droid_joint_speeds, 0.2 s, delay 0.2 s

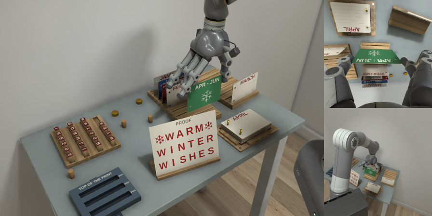R joints 54 15 -1 112 -10 61 -111, 357 -375 165, 7 5 -100, 81 58 9, 133, tips 0 -80 176, 30 117 164, 0 76 178, -30 117 164. Torso joints 699. Base. Camera 445 464 692, 5 -80 -60, -100 -4 -2

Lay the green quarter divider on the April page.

[0.10, -0.06, -0.09, 0.09, -0.27, 0.54, -0.34, 0.22, 0.000, 0.000, 0.000, 0.000, 0.000, 0.000, 0.000, 0.000, 0.000, 0.000, 0.000, 0.000, 0.000, 0.000, 0.000, 0.00]
